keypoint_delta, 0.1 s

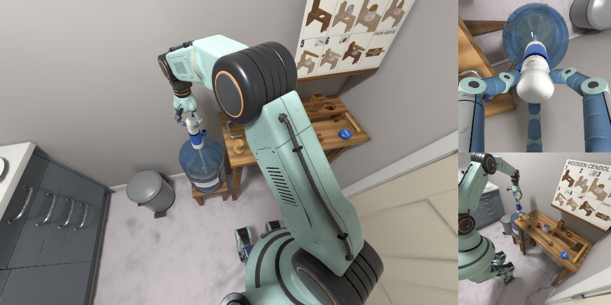R -164 538 476, 0 100 -1, -78 1 62, 42, tips 0 -29 146, 26 15 146, -25 14 146. Base. Camera 685, 0 86 51, 100 0 0

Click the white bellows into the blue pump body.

R500502500488500509512500491t500514494i481488491m520490491 B500500500
